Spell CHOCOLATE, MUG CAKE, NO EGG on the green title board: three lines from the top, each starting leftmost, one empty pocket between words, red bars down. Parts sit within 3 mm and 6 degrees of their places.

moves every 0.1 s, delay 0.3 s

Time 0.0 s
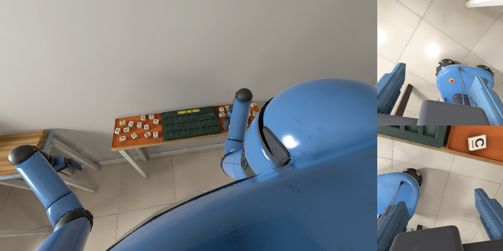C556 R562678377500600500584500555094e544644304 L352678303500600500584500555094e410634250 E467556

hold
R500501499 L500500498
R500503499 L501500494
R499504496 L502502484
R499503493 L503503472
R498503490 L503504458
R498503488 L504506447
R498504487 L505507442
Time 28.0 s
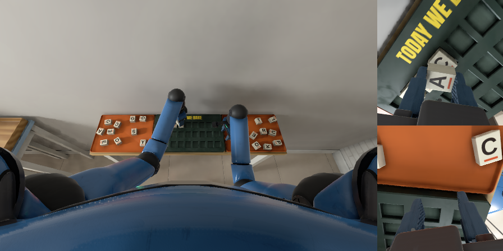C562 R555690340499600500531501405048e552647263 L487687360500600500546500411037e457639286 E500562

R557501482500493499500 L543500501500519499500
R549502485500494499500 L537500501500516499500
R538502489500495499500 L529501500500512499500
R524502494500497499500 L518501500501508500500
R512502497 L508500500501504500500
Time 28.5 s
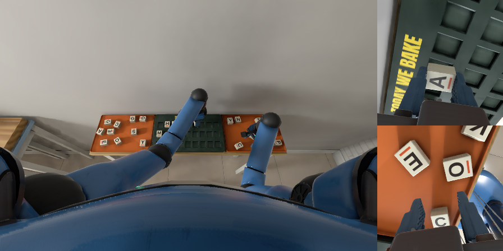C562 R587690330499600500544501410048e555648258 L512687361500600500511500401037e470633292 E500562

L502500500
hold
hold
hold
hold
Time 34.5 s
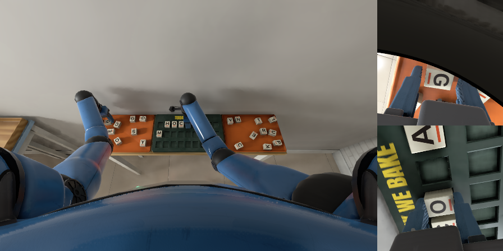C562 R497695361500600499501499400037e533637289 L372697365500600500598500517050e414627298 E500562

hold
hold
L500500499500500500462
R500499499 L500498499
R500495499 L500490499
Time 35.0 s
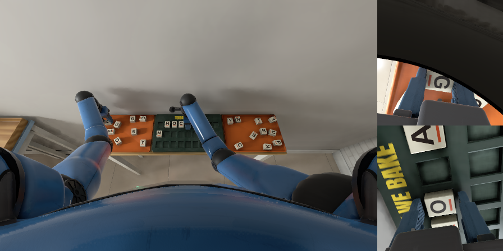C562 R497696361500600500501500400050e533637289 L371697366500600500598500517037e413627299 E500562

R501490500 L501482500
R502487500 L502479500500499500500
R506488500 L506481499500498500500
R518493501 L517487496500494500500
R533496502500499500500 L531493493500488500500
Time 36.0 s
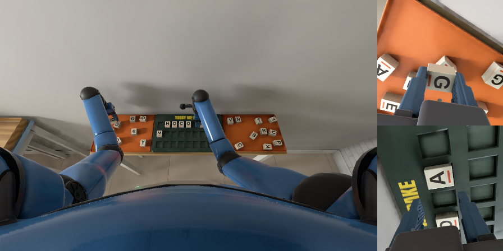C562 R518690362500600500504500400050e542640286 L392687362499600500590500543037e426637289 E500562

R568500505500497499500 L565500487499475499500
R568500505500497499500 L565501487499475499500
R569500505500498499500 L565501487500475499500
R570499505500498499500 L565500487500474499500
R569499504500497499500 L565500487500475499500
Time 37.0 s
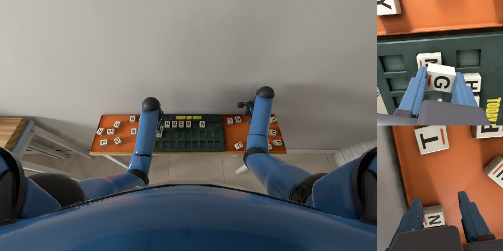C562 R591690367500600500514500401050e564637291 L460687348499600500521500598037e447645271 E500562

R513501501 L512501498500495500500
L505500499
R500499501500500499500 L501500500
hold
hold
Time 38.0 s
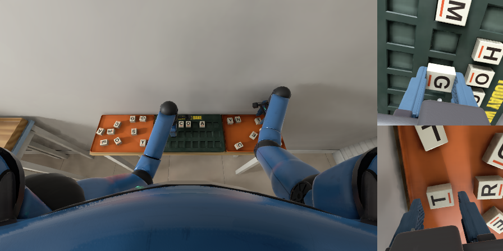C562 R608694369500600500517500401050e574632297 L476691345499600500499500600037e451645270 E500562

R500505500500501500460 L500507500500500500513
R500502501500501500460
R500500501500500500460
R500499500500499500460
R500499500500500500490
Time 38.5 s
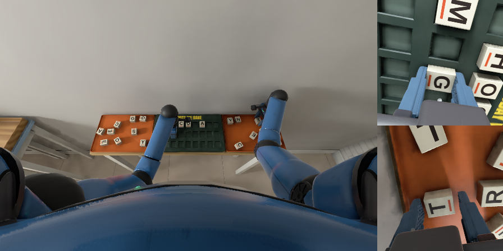C561 R608697369500600500516500401050e574632297 L476696345500600500499500600037e451646270 E500562

R500499500500500500490
R500498500500500500490 L500499499
R500491499 L500494499
R500482499 L499489500
R498479499 L498488500
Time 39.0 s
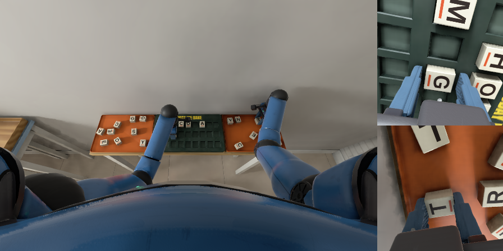C562 R608697369500600500517500401037e574632297 L476696345500600500499500600050e451645269 E500562

R495481499500500500500 L494489500
R487487499500501500500 L482492501500501500500
R477493498 L468496501500502500500
R466497497500502500500 L452499502500503500500
R457499496500503500500 L439500502500504500500
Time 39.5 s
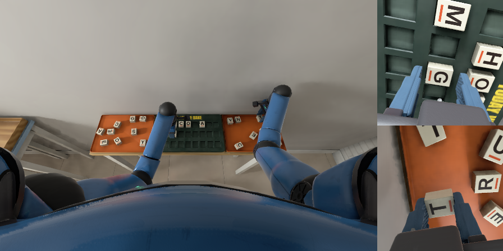C562 R605688368500600500516500401037e572633296 L472690345500600500500500600050e450646269 E500562

R453500495500503500500 L433499502500505500500
R452500495500502500500 L431500502499505500500
R452500496500502501500 L431500503500504500500
R452500496500503501500 L431500503500504501500
R451500495500503501500 L431499504500505501500
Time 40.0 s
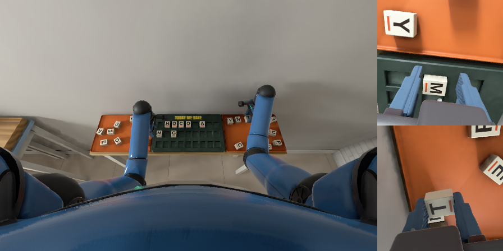C562 R582687366501600500511500401037e562639289 L439690346501600500508500600050e443646268 E500562

R451500495500503500500 L431500504500505501500
R451500495499503500500 L430500503500504501500
R452499495500503501500 L430499503500504501500
R453500495500502501500 L432499504500505501500
R455501496500502500500 L435500503500505501500
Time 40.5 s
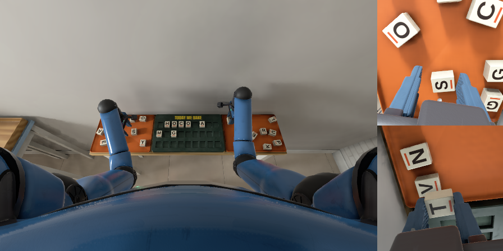C562 R555687364501600500505500400037e553641285 L400690347501600500516500599050e432643276 E500562

R461501497500502500500 L444501503500503501500
R470501497500502501500 L456501503500502501500
R482501498 L473501502501502501500
R492501499 L487501501
R497500499
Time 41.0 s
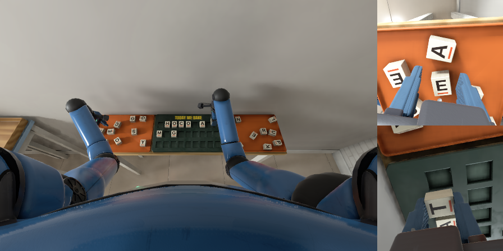C562 R532687361500600500501500400037e546641283 L368691349501600499523500597050e417636286 E500562

hold
hold
L500500500
hold
hold
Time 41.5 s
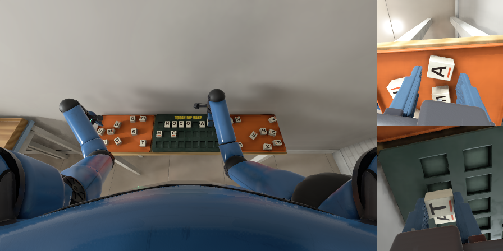C562 R529688361500600500501500400037e545641284 L364691349500600500524500597050e414635286 E500562

R501508500 L499505500
R501516500500501500500 L499510501
R500517500 L499512501
R500514500 L500512501
R500508500 L500508500
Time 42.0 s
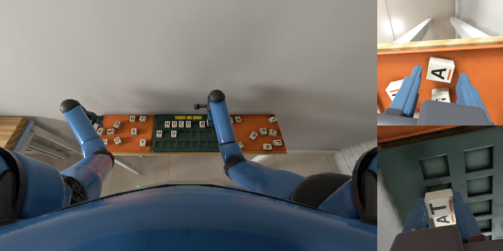C562 R530691361500600500500500400037e545641283 L364693349500600500524500597050e414634287 E500562

R500503500500500500513 L500503500500501500460
L500501499500501500460
L500500500500500500460
hold
L500499500500500500462
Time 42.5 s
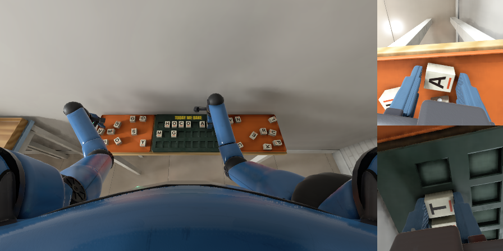C562 R530696361500600500500500400037e546642283 L364697349500600500525500597050e414634287 E500562

hold
L500498500
R500495499 L500491500
R501489499 L501482500
R502488500500499500500 L503479499500501500500
R504489501500497500500 L506481499500503500500
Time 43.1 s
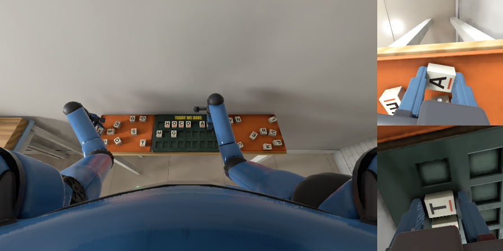C562 R530695361500600500500500400050e546642283 L364696349500600500525500597037e414634287 E500562

R511492501500493500500 L516487499499510500500
R521496502500489500500 L530493499499517500500
R532499502500484500500 L544497498500525500500
R539499503500479500500 L555499498500531500500
R543499504500477500500 L561500498500534500500
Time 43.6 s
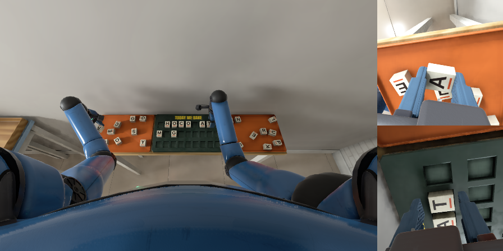C562 R535690362500600500511500401050e547642283 L372687349500600500539500592037e419637285 E500562

R545500504500476500500 L563500498500536499500
R545500504500476500500 L563500497499537499500
R544500504500476499500 L563501497499536499500
R544500504500475499500 L563501498500536499500
R544499504500475500500 L563500498500536499500
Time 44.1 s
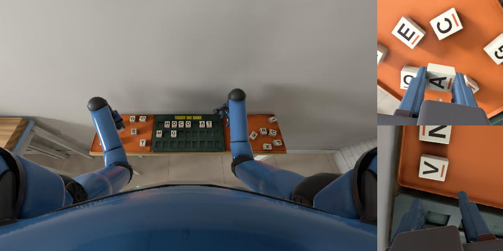C562 R556690364499600500548500412050e552641284 L401687348499600500584500555037e431643277 E500562

R544499503500476500500 L563500498500536500500
R544499503501476499500 L563500498500537500500
R544500504501476499500 L563500498500537499500
R544500504500476500500 L563500498500536499500
R544499504500476500500 L563500499500536499500
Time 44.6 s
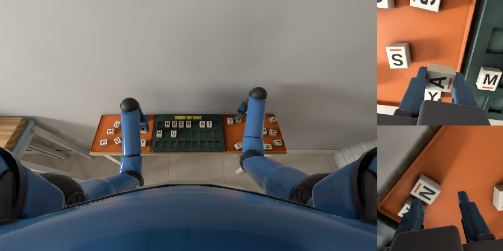C562 R581690366499600500583500444050e561639288 L437687347499600500599501487037e442646270 E500562

R545499504500476499500 L564500499500536499500
R544500504500475499500 L564500499499536499500
R544499504500475499500 L563500499499536499500
R544499504500476500500 L562499499500536499500
R542500504501478500500 L560500498500535499500
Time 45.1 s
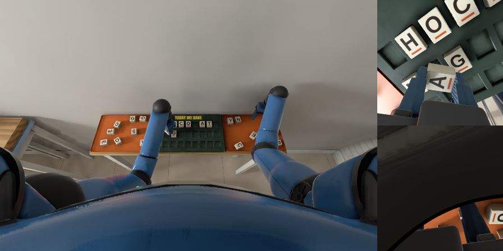C562 R608690368500600500600500492050e574632296 L475687346499600500562500421037e452645271 E500562

R535501503501481499500 L552501499500529499500
R527502502500485499500 L540501499500522499500
R516501501500490500500 L525501500500514499500
R507500501500495500500 L512500500500507499500
R502500500 L504500500
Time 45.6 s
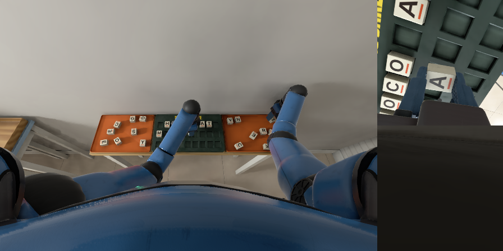C562 R629691370500600500595500531050e586622304 L505688345500600500507500400037e462641278 E500562

hold
hold
hold
R500506500 L500507500
R500511500 L499515500
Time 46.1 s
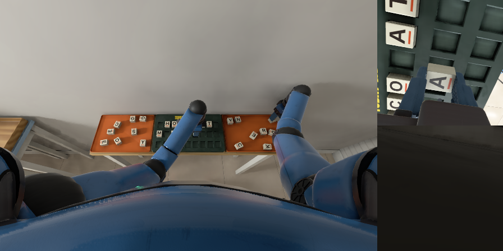C562 R631691371500600500594500535050e588620305 L508688345500600500501500400037e464641279 E500562

R499512500 L499517500501501500500
R499511500 L499514499
R500508499 L500508499500500500500
R500504500500500500460 L500506499500500500513
R500501501500500499460 L500502501
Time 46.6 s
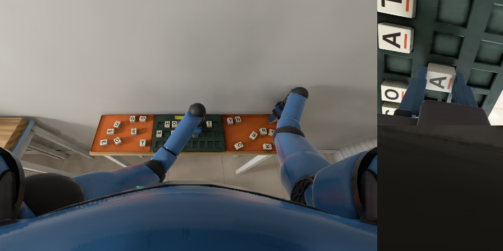C562 R631696371500600500594500535050e589619306 L508694345500600501500501400037e464641278 E500562

R500500500500500500460
hold
hold
R500500499500500500462
R500499500 L500499499
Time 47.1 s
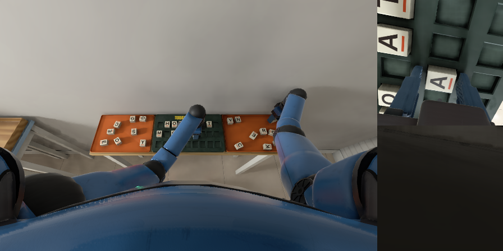C562 R631697370500600500594500535038e589619306 L508696345500600500500500400050e464641278 E500562

R500490500 L500495500
R499482500 L499490500
R497479499500501500500 L498488499500499500500
R494480499500503500500 L494489499
R482487498500508500500 L483492498499497500500
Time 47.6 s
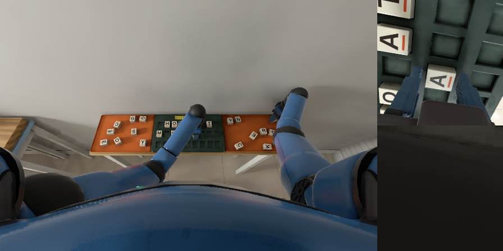C562 R631694370500600500594500535037e588619305 L508694345500600501500501400050e464641278 E500562

R468493498500514500500 L471496497499495500500
R452497497500520500500 L456499496500493500500
R440499496500526500500 L445500495500491500500
R434500495500529500500 L440500494500490501500
R433500494500530501500 L438500494500490501500
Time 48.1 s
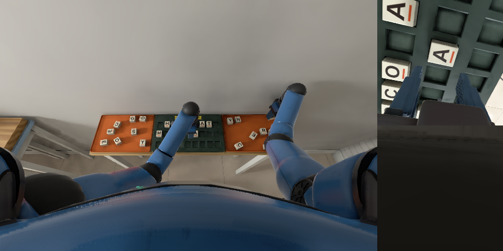C562 R620687370500600500598500519037e582626301 L498690344500600500506500400050e460642276 E500562

R433500494500530501500 L438500494500490500500
R433501495499530501500 L439500494500490501500
R432501496499530501500 L438500494500490501500
R432501496500530501500 L438500495500490501500
R432500495500530501500 L438500495500490501500
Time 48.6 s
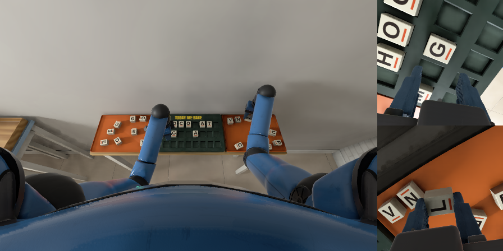C562 R580687367501600500591499458037e562639289 L461690340501600500527500404050e447647263 E500562

R432500495500530501500 L437500495500490501500
R432500495500530500500 L437500495500490501500
R431500495500530500500 L438500495500489501500
R432500496500530501500 L438500495500489501500
R436500496500529501500 L440500495500490501500
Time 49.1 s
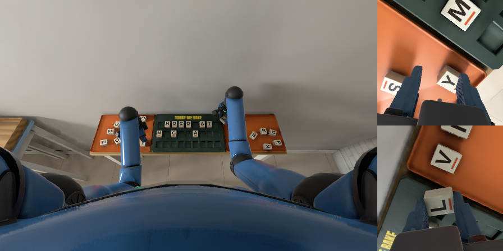C562 R543687364501600500553499415037e549641285 L426690337501600500545500411050e442647260 E500562

R445501496500525501500 L449501496500492501500
R457502497500519501500 L460502497500494501500
R473501499500512501500 L476502499500496501500
R487501500500506501500 L489501499
R496501500 L496500500
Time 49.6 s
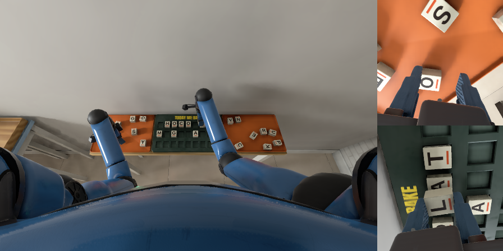C562 R513687361501600500509499400037e540640286 L399690334501600500559500419050e437646264 E500562

hold
hold
hold
hold
hold
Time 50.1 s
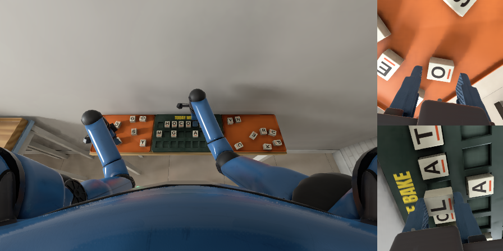C562 R507688361500600500501500400037e537639287 L394691334500600500561500421050e434646266 E500562

R500507500 L500505499
R501515500 L500511498
R501517499501501500500 L500513499
R500514499 L500512500
R499508500 L500508499
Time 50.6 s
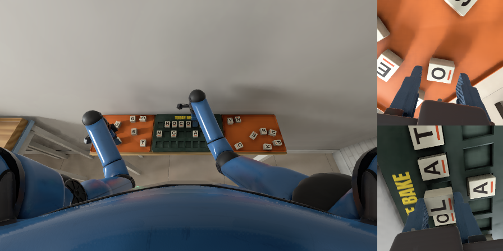C562 R507690361500600499501499400037e537639287 L394693334500600500561500421050e435646266 E500562

R500504500500500500513 L500504499500499500460
L501501500500499500460
L501500500500500500460
hold
L500500500500500500462
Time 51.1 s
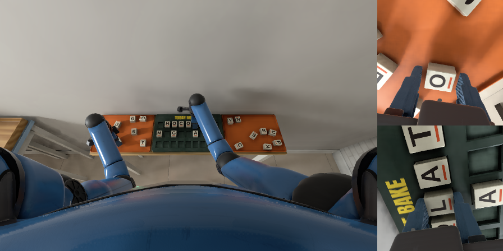C562 R508696361500600500500500400037e537639287 L394697333500600500562500421050e435646265 E500562

hold
L500498500
R500495500 L500490500
R500489500 L500482500
R502487499500498500500 L501479500500501500500
R505489499500496500500 L504481499
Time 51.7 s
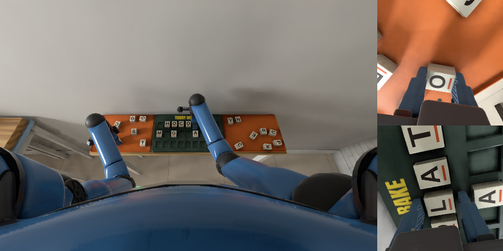C562 R508696361500600500500500400050e537639287 L394697334500600500562500421037e435646265 E500562

R514493497500489500500 L512487499500503500500
R525496495500480500500 L520493498500505500500
R538498492500470500500 L531497497500508500500
R548499490500462500500 L539499497500510500500
R553500489500458499500 L543499497500511500500
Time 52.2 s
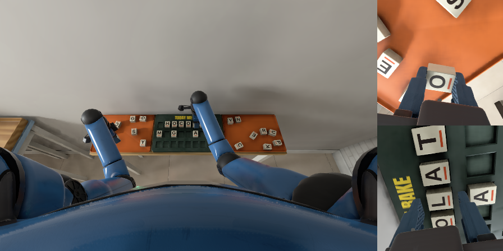C562 R512690360500600500513500401050e541640284 L398688333500600500559501419037e437646264 E500562

R554500490500456499500 L544499497500512499500
R554500490500456499500 L544500497500512499500
R554500489500456499500 L543500497500512499500
R554500489500456499500 L543500497500512499500
R554500490500456499500 L544500496500511499500
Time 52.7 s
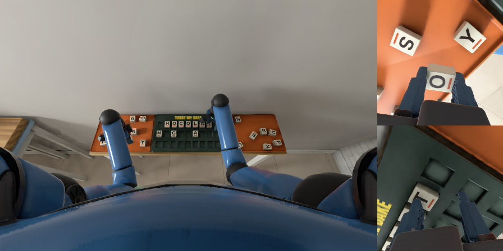C562 R539690355500600501578501437050e550644275 L420687332499600500541501409037e442648257 E500562

R555500489499456499500 L545500497500511500500
R555500489500456499500 L544500497500512500500
R554500490500457500500 L543500497500512499500
R552500491500458499500 L542500497499511499500
R544501492500464499500 L536501498499509499500
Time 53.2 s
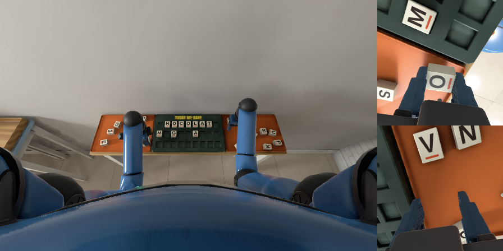C562 R570690349499600500599500517050e557645271 L445687330499600500519501402037e445648252 E500562

R534503493500472499500 L527502498500507499500
R522502496500483499500 L516502499500504499500
R511501499500492499500 L508501500500502500500
R504501500500497499500 L503500500
hold
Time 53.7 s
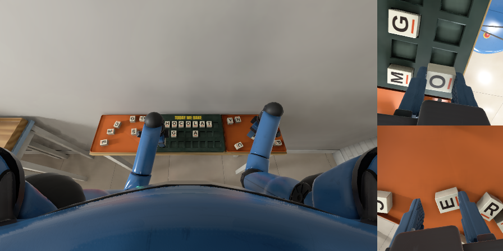C562 R592691344499600500569501572050e561645272 L463687329500600500503500400037e445648253 E500562

hold
R500505500 L499508500
R500510499 L499516499
R499512499 L500516499
R499512500 L500513500
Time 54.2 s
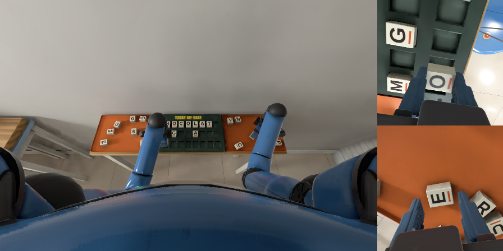C562 R595691344500600500564500577050e562645272 L465688329500600500501500400037e446648254 E500562

R500508500 L500509500
R500504500500500500460 L500504500500500499513
R500501500500500500460 L500501500
R500500500500500500460
hold
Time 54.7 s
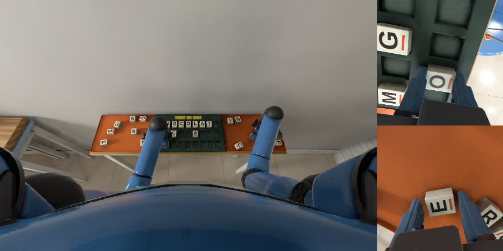C562 R595697344500600500564500577050e562645271 L465695329500600500501500400037e445648252 E500562

R500499500500500500460
R500499500500500500490
R500500500500500500490
R500500500500500500490
R500498500 L500499500
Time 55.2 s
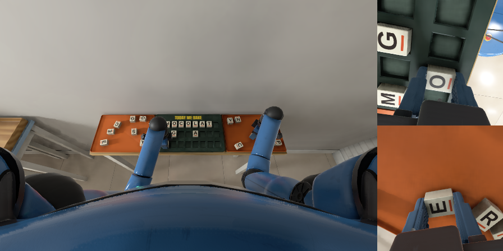C562 R595697344500600500564500577037e562645271 L465696329500600500501500400049e445648252 E500562

R500490500 L500494500
R500482500 L500489500
R499479500500501500500 L498488500500499500500
R497481500500504500500 L495489501500497500500
R491487502500511500500 L486493503500492501500
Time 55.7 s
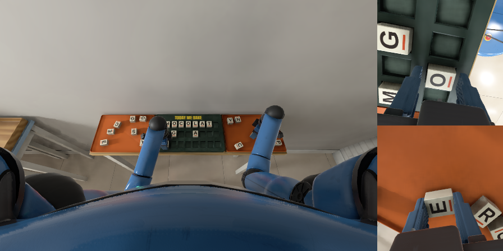C562 R595693344500600500564500577037e562645272 L465693329500600500501500400050e445648252 E500562

R484493505500520500500 L475496506500487501500
R476497508500530500500 L463498509500480500500
R470499510500538501500 L454500511500474500500
R467500510500542501500 L449500512500471500500
R466500511500543500500 L448500512500470500500
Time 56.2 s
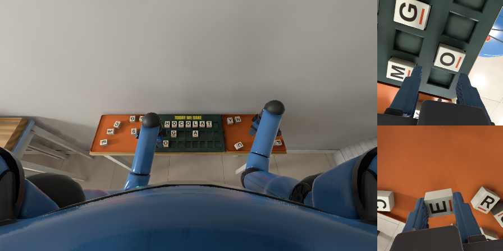C562 R590687345500600500580499560037e561645272 L457690331500600500517500401050e445648253 E500562

R466500511500543500500 L448500512500471501500
R466499511500544501500 L447500513500470501500
R466499511500544501500 L447499513500470501500
R466500511500544500500 L447499513500470501500
R466500510500544500500 L447500514500470501500
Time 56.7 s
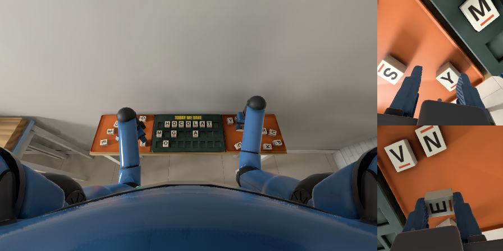C562 R571687351501600500599499483037e557645274 L428690337500600500567500425050e443647259 E500562

R466500510501544501500 L447500513500470501500
R467500511501543501500 L448500512500471501500
R468499510500542500500 L450500512500472500500
R473500508500536500500 L457501511500476500500
R479501507500528500500 L466502509500481501500
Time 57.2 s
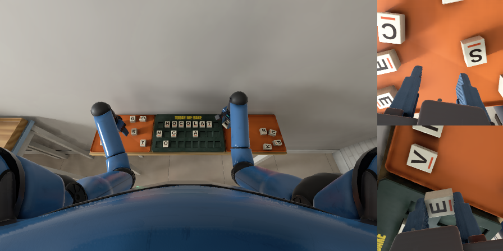C562 R552687357500600500552500415037e553643278 L399690344500600500597500475050e434645272 E500562

R487502504500517501500 L480502505500489501500
R494501502501508501500 L491501502501495501500
L497499501501498501500
R501499499500501500500
hold
